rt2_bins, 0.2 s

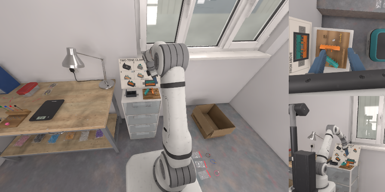R 661 -60 1070, 6 -29 -95, -100 -9 -3, 47. Camera 4 137 1551, 70 -11 -70, -16 -99 0

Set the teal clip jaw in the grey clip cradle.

0 139 141 113 148 125 83 147
